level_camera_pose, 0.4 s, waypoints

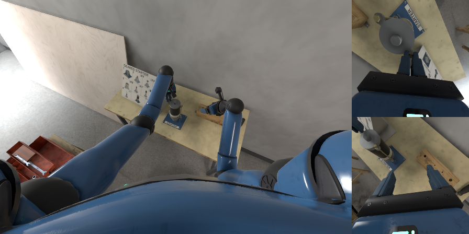R 196 630 441, -27 80 54, 88 -2 47, 80. L -50 680 546, 0 100 1, -96 1 -27, 10. Base. Camera 922, 0 86 51, 100 0 0
R549658360473580554588498547080 L487670386500600501404501473010 B500500500

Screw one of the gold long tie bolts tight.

R549657360473580554588498547080 L487670385500600500419500559000
